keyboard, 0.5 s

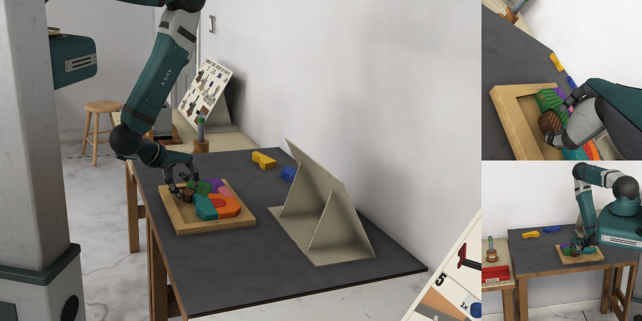R -121 515 1111, 30 95 9, 68 -28 68, 26, tips 15 18 124, 15 75 125, 7 43 71. Base. Camera 557, 2 36 93, 100 -4 0

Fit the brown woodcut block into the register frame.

> d8 r1 w5 middle -1 0 1
